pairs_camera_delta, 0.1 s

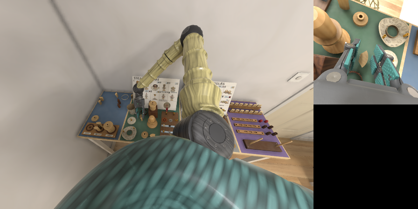R -140 96 895, 2 95 30, -100 0 5, 36. Base. Camera 849, 0 -61 -79

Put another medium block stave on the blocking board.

position x=+0 y=+0 z=-1 grip=-22 | base forward=+0 left=+0 turn_left=+0.0
